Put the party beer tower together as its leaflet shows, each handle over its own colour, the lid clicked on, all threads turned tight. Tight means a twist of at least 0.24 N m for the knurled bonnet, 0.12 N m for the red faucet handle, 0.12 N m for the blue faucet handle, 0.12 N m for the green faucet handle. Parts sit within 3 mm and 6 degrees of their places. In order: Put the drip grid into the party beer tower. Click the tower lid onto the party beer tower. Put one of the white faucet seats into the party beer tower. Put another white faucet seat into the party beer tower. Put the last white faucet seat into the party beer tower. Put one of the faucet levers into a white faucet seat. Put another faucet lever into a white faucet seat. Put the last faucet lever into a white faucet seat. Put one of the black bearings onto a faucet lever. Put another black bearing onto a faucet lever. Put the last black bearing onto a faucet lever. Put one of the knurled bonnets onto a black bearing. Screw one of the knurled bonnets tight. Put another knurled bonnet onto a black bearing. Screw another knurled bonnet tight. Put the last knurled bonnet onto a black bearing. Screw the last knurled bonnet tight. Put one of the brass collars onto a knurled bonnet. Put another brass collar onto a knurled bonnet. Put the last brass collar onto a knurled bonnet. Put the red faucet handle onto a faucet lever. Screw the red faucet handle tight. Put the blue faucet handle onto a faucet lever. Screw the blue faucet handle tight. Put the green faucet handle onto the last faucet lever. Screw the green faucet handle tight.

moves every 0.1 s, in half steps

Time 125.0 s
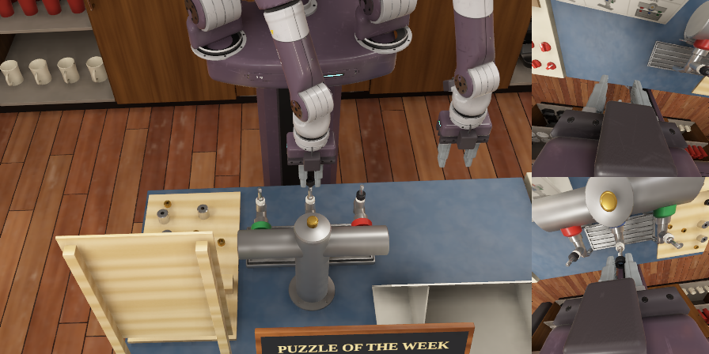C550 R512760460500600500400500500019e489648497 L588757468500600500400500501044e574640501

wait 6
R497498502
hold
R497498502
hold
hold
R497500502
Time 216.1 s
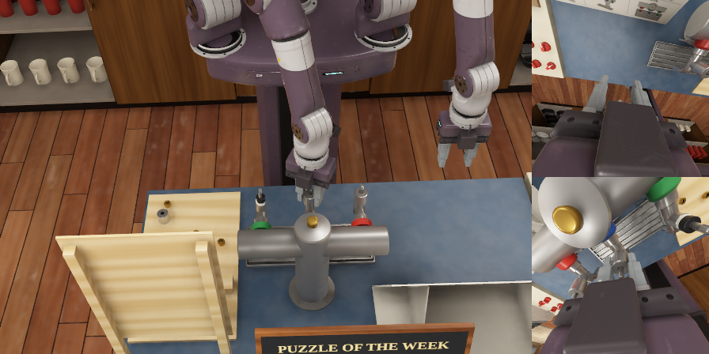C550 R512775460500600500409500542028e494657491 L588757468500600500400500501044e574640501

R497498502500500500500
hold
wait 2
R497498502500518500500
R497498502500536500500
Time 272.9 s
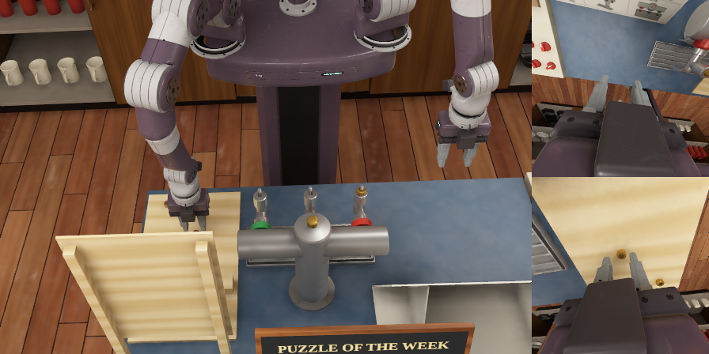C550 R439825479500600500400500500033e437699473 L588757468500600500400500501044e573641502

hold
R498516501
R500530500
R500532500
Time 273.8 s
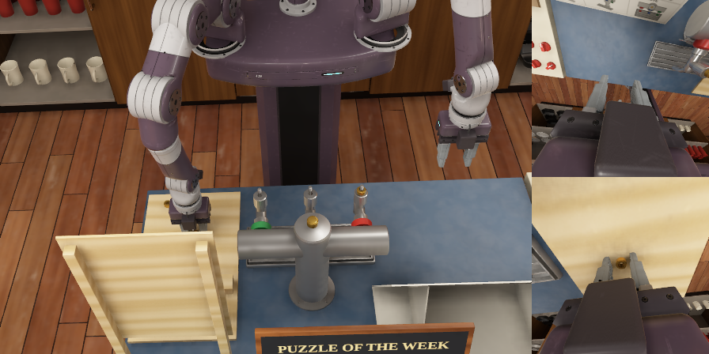C550 R439833479500600500400500500033e437706473 L588757468500600500400500501044e573641502

R501498502498500501467
hold
hold
hold
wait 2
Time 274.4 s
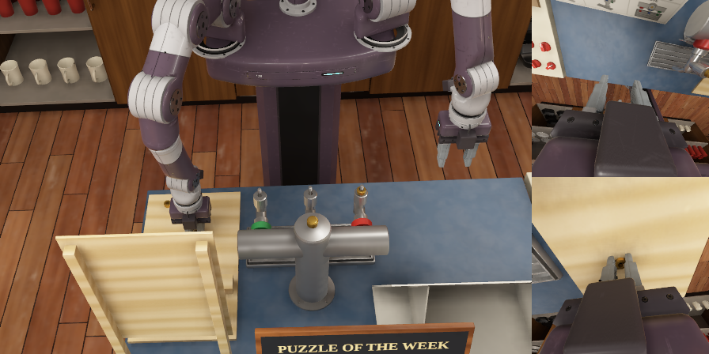C550 R439833479500600500400500500018e437706473 L588757468500600500400500501044e573641502

R501474502
R503448500
R515424496
R528408494
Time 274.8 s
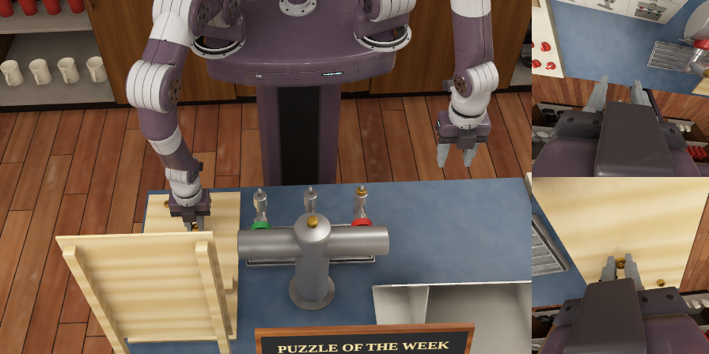C550 R440823478500600499400500500018e439696473 L588757468500600500400500501044e573641502

R538400491
R545400490
R550402489
R553404489
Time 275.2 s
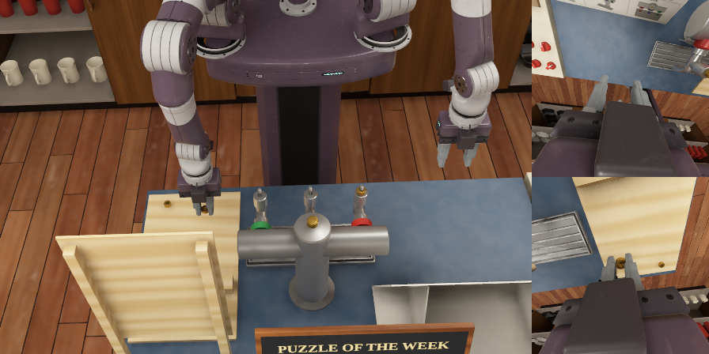C550 R450801476499600499400499500018e450675475 L588757468500600500400500501044e573641502

R553404487
R553404487
R556406487
R559410485
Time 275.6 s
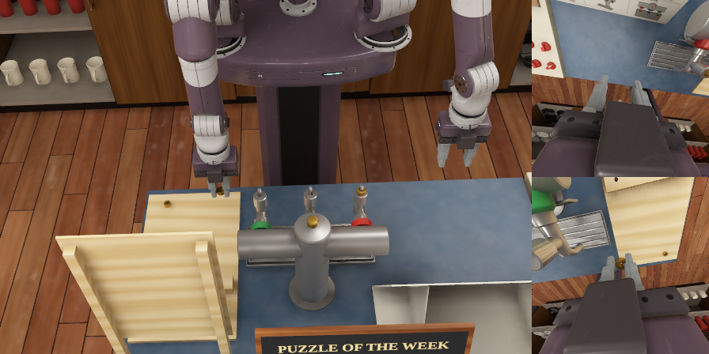C550 R462781473500600499400500500018e462654483 L588757468500600500400500501044e573641502

R565416482
R574420481
R582430479
R591442477502502499500
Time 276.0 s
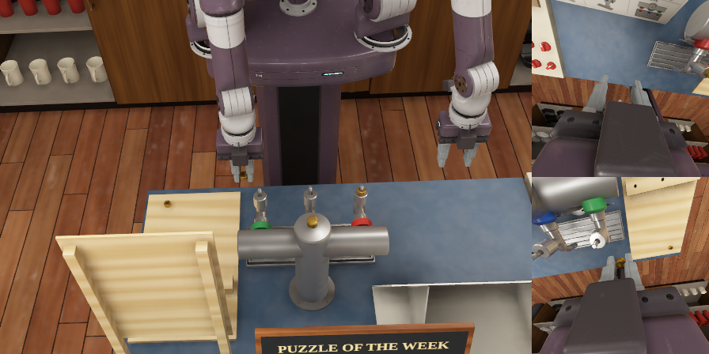C550 R478764469500600499400500500018e473642494 L588757468500600500400500501044e573641502

R599454474
R602466474
R602480474
R594492475499500498500
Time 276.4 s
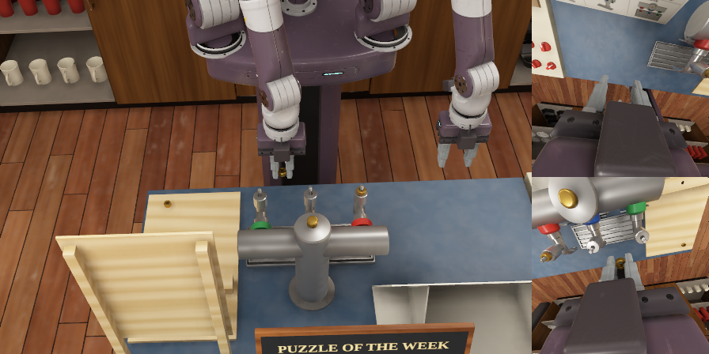C550 R500756463500600500400500501018e484641497 L588757468500600500400500501044e573641502

R572502482
R547508489
R525508496
R509502498
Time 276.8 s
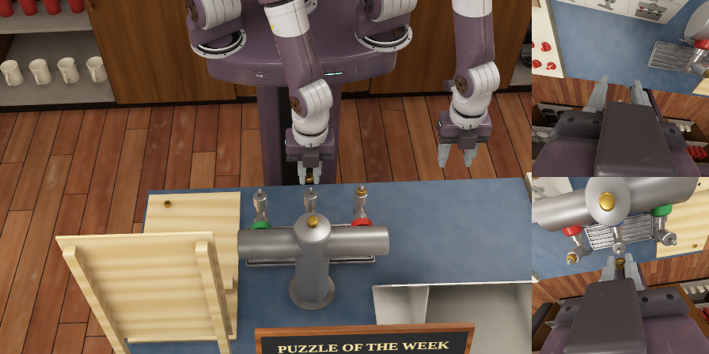C550 R511758460500600500400500501018e490644496 L588757468500600500400500501044e573641502

hold
hold
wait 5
R497498502
hold
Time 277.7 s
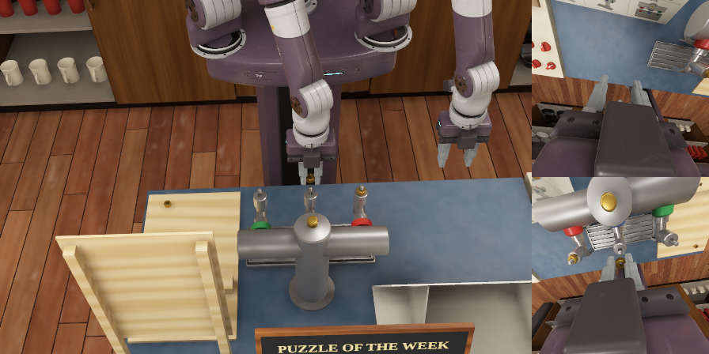C550 R512758460500600500400500501018e490644496 L588757468500600500400500501044e573641502

hold
R497500502
R497504502
R497508502
R498508501
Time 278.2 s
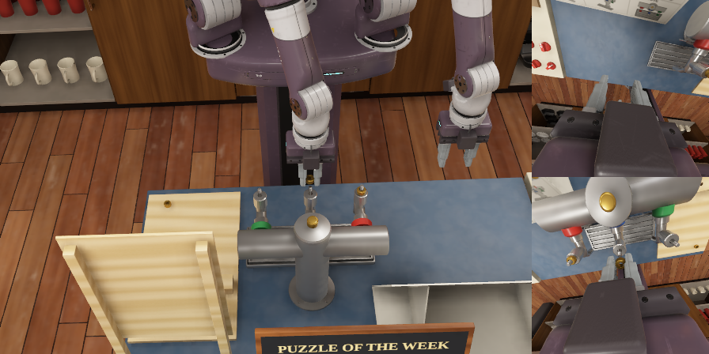C550 R511759460500600500400500501018e491645495 L588757468500600500400500501044e573641502

R498508501
R497510502
R497510502
R498510501
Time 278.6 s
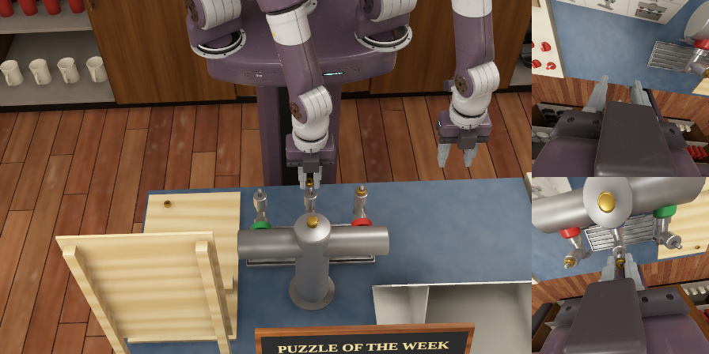C550 R511761460500600500400500501018e491647494 L588757468500600500400500501044e573641502

R498510501
R498508501
R498508501
R498510504
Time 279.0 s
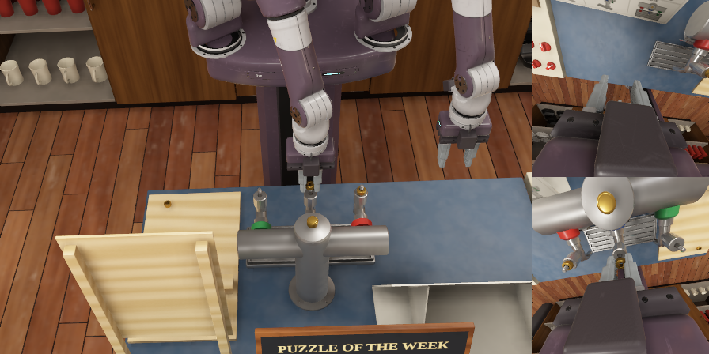C550 R511764460500600500400500501018e492648493 L588757468500600500400500501044e573641502

R498510504
R498510501
R498510501
R497508502
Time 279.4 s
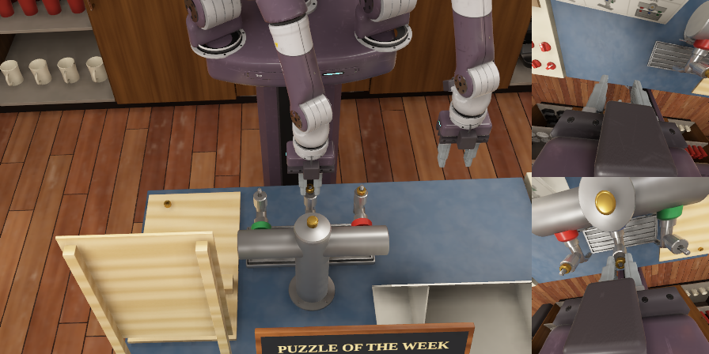C550 R511767460500600500400500501018e493650492 L588757468500600500400500501044e573641502

R497508502
R498510504
R500510503
R498510501
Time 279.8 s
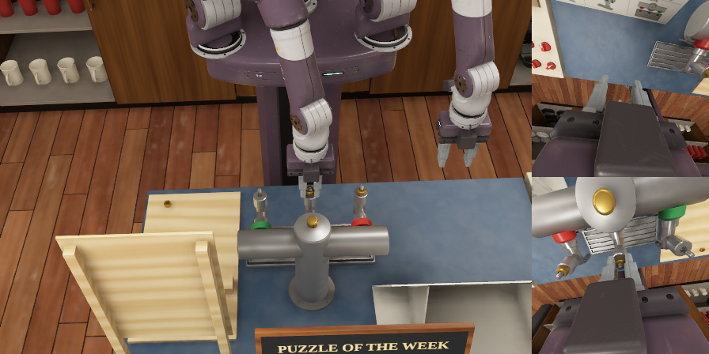C550 R512769460500600500400500501018e493652491 L588757468500600500400500501044e573641502

R498508501
R498498501
hold
hold
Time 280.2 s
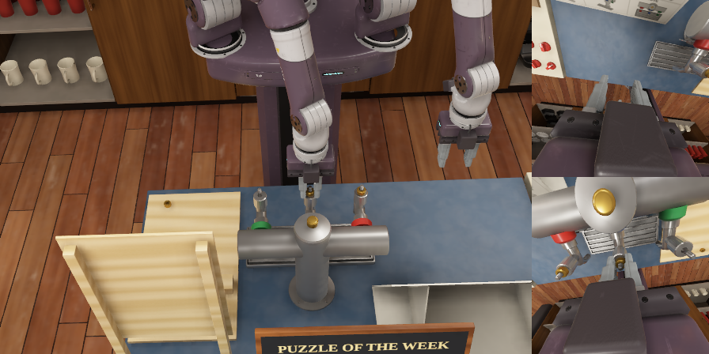C550 R512769460500600500400500501018e493652490 L588757468500600500400500501044e573641502

hold
hold
hold
R497498502500500500515
hold
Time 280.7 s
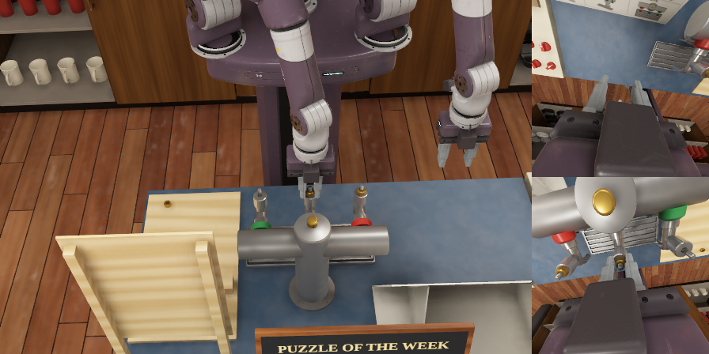C550 R511769460500600500400500501032e493652490 L588757468500600500400500501044e573641502

hold
hold
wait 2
R498478501
R494458505
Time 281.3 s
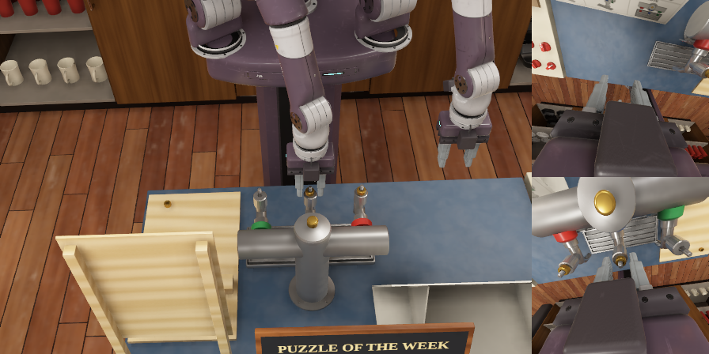C550 R511766460500600500400500501033e493651491 L588757468500600500400500501044e573641502

R468458517
R439472532
R419498540
R412522543
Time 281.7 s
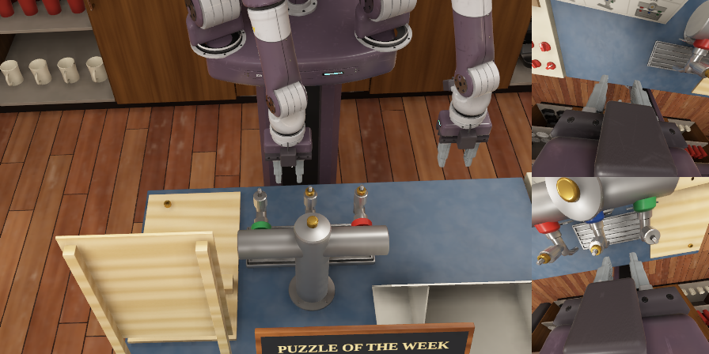C550 R498763466501600499400501501033e486644495 L588757468500600500400500501044e573641502

R410532544
R409534546
R410534547
R410536547500498500500
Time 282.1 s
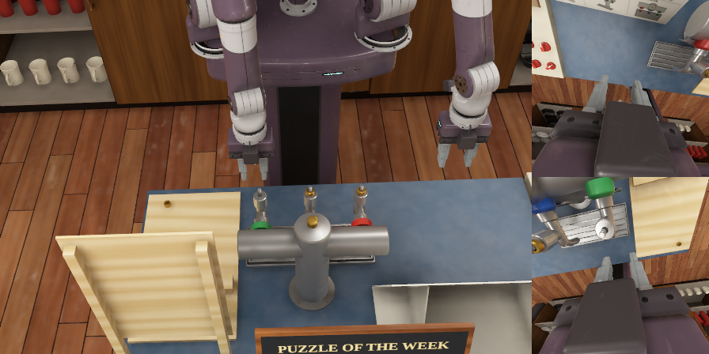C550 R479771475500600499400500501033e476645492 L588757468500600500400500501044e573641502

R412540546
R413544545
R416548542
R419550540500500500500
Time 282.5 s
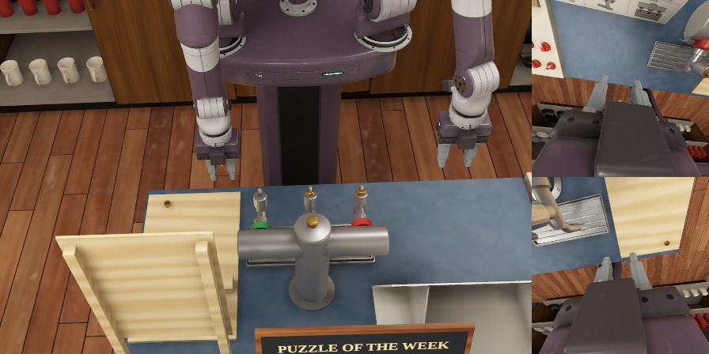C550 R460781484501600500400501500033e462653486 L588757468500600500400500501044e573641502

R421552541
R422556540
R425562538
R427564537
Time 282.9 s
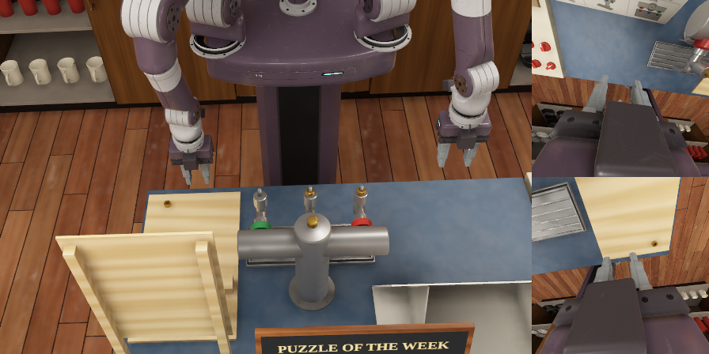C550 R443794492501600500400501500033e442666483 L588757468500600500400500501044e573641502

R427566537
R430568537
R430568537
R433570534
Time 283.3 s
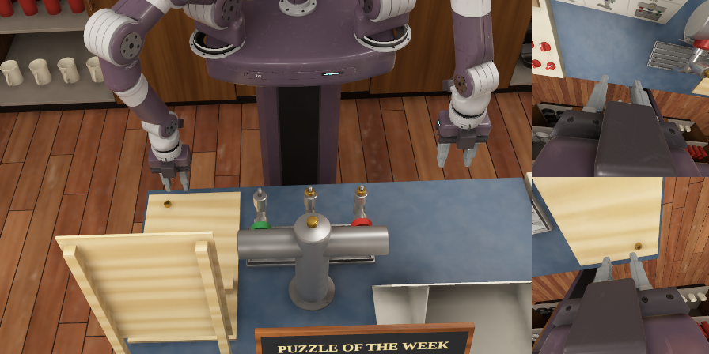C550 R427809500501600500400501500033e421681489 L588757468500600500400500501044e573641502

R441574531
R451574525
R469560516
R486544508
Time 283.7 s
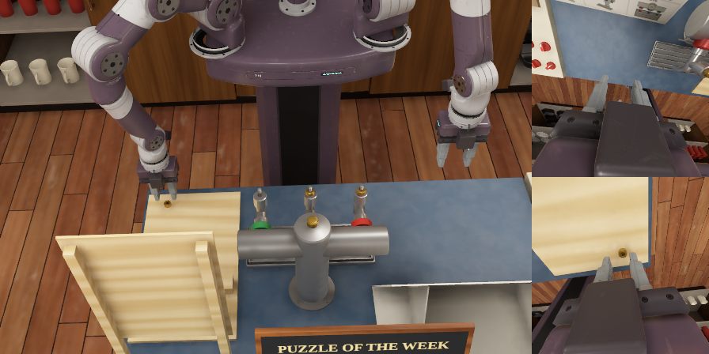C550 R418824504500600500400500500033e409696496 L588757468500600500400500501044e573641502

R495524504
R500506503500500500500
hold
hold
hold
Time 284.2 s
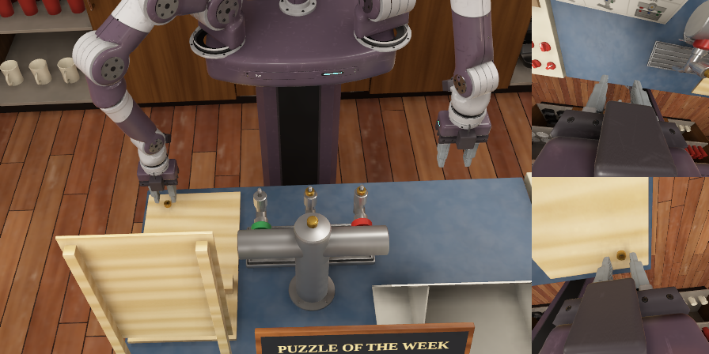C550 R417826504500600500400500500033e409700496 L588757468500600500400500501044e573641502

hold
hold
R503500500
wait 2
R501498502
hold
R501500502
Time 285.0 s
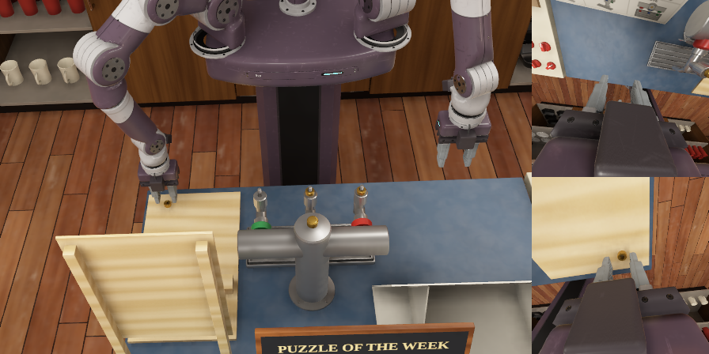C550 R418826504500600500400500500033e409700496 L588757468500600500400500501044e573641502

R499514506
R498528507
R498532507
R498526504
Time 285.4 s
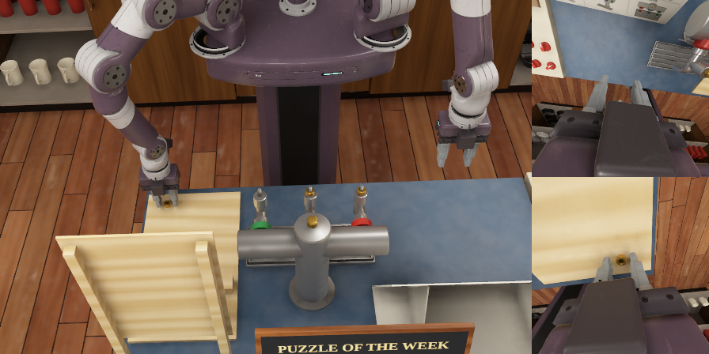C550 R417832505501600500400501500033e408705497 L588757468500600500400500501044e573641502

R501514502
hold
R501498502
hold
